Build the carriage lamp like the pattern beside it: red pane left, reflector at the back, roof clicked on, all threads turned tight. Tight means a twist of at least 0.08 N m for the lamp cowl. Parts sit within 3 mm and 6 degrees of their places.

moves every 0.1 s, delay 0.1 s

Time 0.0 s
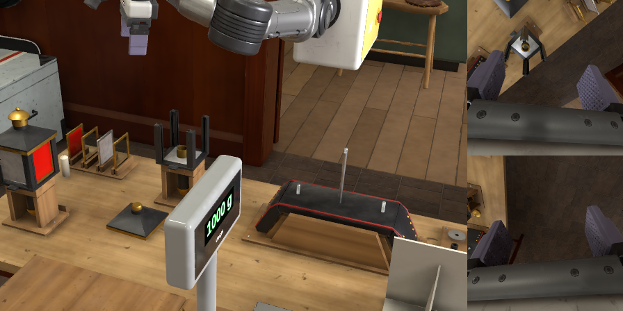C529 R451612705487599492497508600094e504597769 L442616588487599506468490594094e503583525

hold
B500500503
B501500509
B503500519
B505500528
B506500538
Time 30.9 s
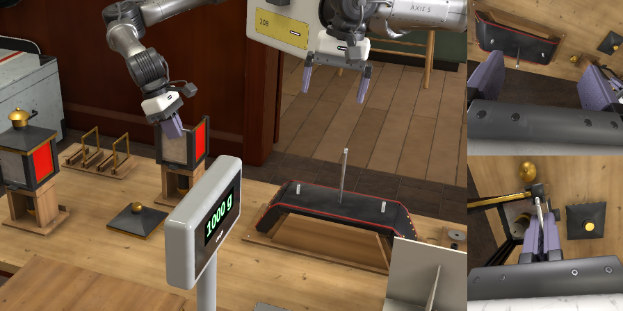C529 R466671580539591485465500406003e423626665 L547616519488599492402490519094e631583542

hold
hold
R500501500500500500525
hold
hold
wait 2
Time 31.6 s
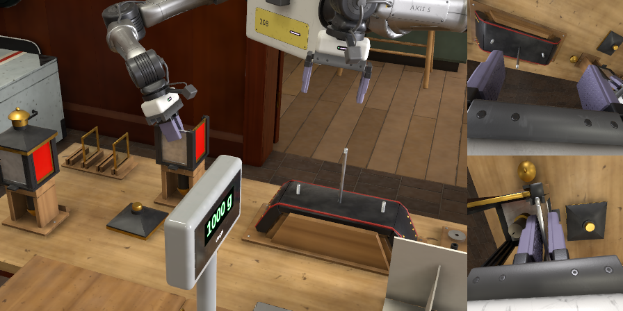C529 R466672580540591485465500406020e423626665 L547616519488599492402490519094e631583542

hold
R500494500
R500484500
R497474502500501500500
R491466507501503501500
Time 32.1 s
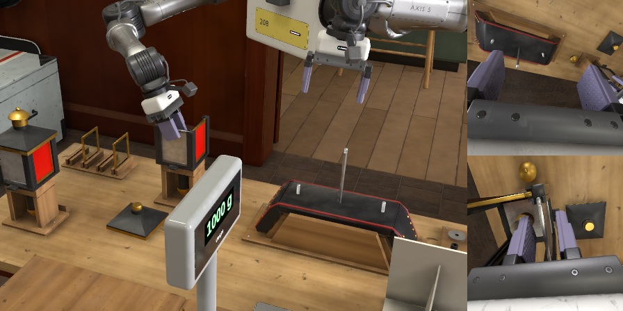C529 R466668580539591485465500406028e422623665 L547616519488599492402490519094e631583542

R481471514502508502500
R472485521503513502500
R468499525503517503500
R470506524503519503500
R472509522503519503500
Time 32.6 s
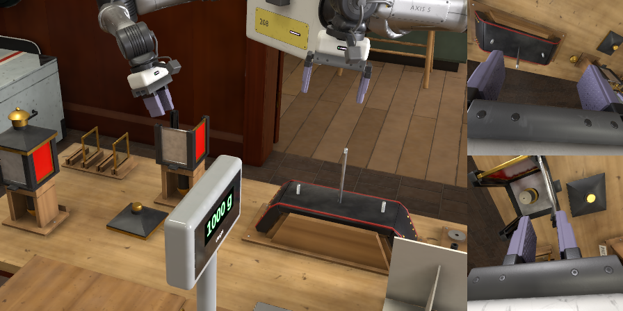C529 R454659590532593481446502416028e415618678 L547616520488599492402490519094e631583542

R472511521503519503500
R472512521502519503500e492497529
R472513521502519502500
R473513521501519502500
R473514521500520502500
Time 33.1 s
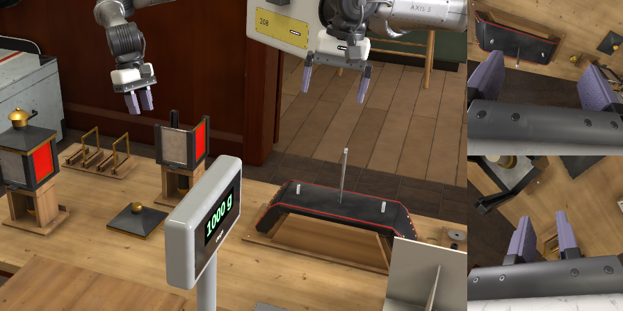C529 R439665601520595476420502440028e411617694 L547616519488599492402490519094e631583542

R473514520500520502500
R474515520500519502500
R474515520499519501500
R474516520498519501500
R473516520498519501500
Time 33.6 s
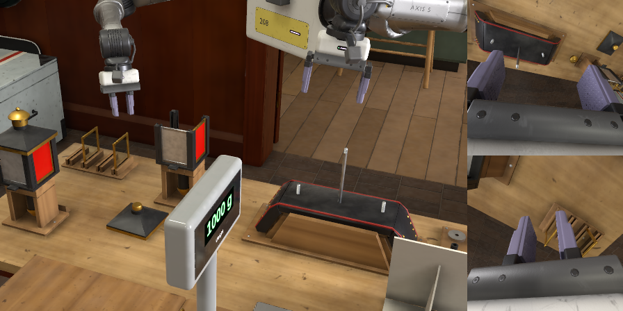C529 R426673613508595470404499472028e411620708 L547616519488599492402490519094e631583542

R474516519498519501500
R474517519497520500500
R475518520496519500500
R474518520496519500500
R475518519496519500500e504505521
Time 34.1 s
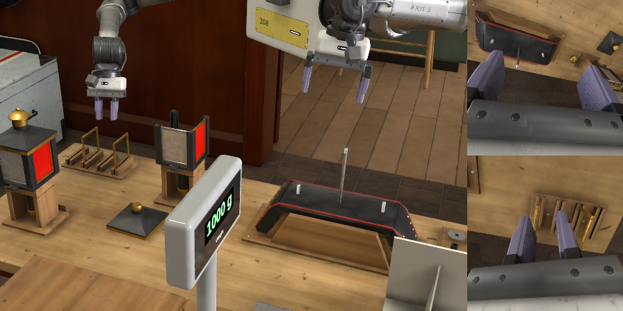C529 R412682623495593464400498507028e413624721 L547616519488599492402490519094e631583542

R473521520496518500500e504504520
R471525522496516500500e505505520
R475528520496511500500
R485528513498505500500
R493526505
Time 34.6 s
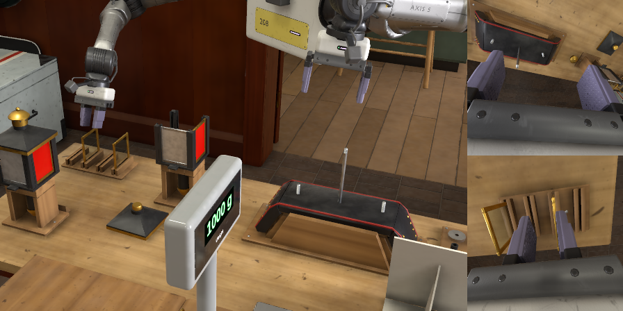C529 R399694634486591460406500534028e416628729 L547616520488599492402490519094e631583542

R498523501
R500516500
R501508501
hold
hold
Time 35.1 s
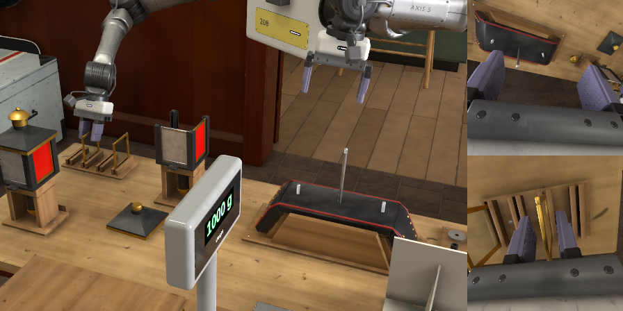C529 R398703635485591460406500534028e416631728 L547616519488599492402490519094e631583542

R500500500500500500472
hold
hold
hold
hold
hold
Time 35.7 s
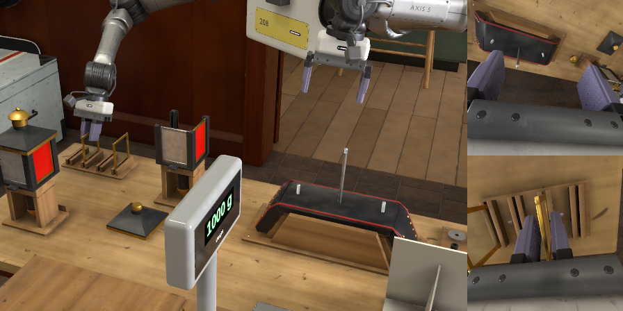C529 R398703635485591460406500534008e416631728 L547616519488599492402490519094e631583542

hold
hold
R500498500
R500490500
R500479499
R505468495
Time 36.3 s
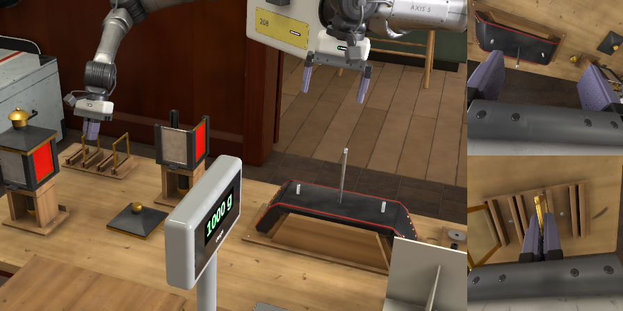C529 R398700635485591461406500534003e416629729 L547616519488599492402490519094e631583542

R512461491
R522459485501500499500
R530461480e493486484
R534463476502500499500e493489478
R535465476e494492475
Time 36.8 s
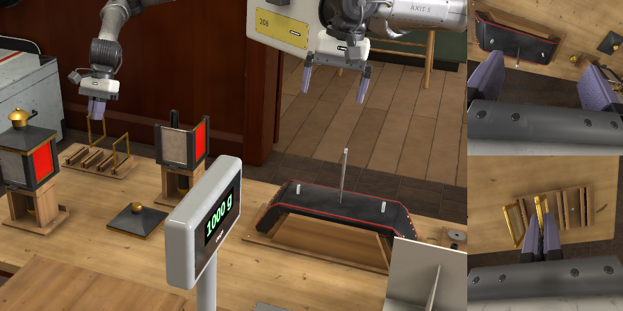C529 R408680628486591461406500534003e413623724 L547616519488599492402490519094e631583542

R536466476502500499500e495494471
R536467475e495492468
R537467474502500500500e496491463
R537468474e497490462
R538469474501500499500e499489460
